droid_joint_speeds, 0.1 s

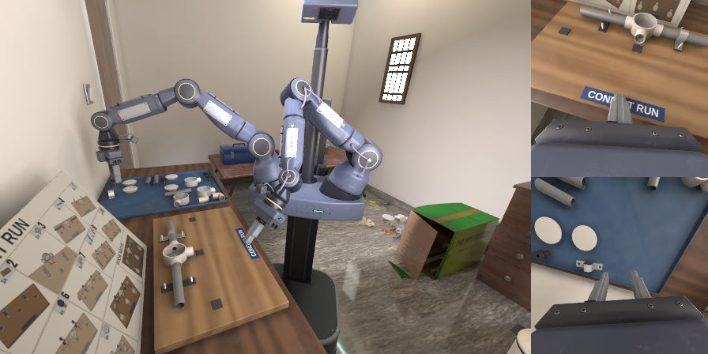R joints 71 37 11 54 -16 71 -30, 269 -737 108, 0 0 -100, 51 86 0, 38. L joints -81 73 -47 115 -39 -32 64, 415 -150 36, 50 -46 -73, -67 -74 1, 0. Torso joints 532. Base. Camera 1002 16 478, -91 -19 -36, -22 98 4

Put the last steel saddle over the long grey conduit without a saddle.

[0.12, 0.60, -0.13, -1.24, 0.11, 0.58, 0.16, 0.65, 0.00, 0.00, 0.00, 0.00, 0.00, -0.01, 0.00, 1.00, 0.000, 0.000, 0.000, 0.00]
